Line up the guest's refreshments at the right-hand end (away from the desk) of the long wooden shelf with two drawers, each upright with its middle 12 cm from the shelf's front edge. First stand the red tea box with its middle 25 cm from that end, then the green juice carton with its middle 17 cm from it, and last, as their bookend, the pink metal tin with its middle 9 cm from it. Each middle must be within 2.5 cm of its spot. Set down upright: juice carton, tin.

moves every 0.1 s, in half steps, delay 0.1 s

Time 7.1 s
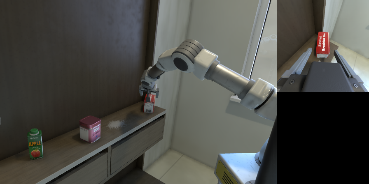C519 R522605538512564576599500484080e539524418

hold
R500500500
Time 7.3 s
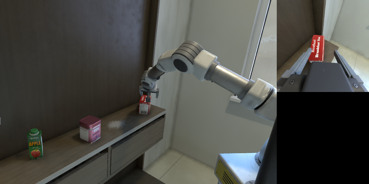C519 R522606539512564576599500484080e540525419

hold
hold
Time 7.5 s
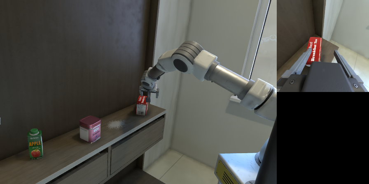C519 R522606539512564576599500484080e540525419

R497500499
R487498491
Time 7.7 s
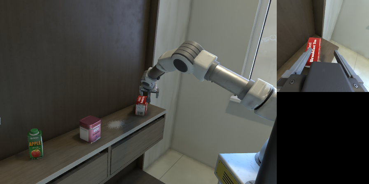C519 R522606539512564576599500484080e539525419

R473496480500498500500
R459496466
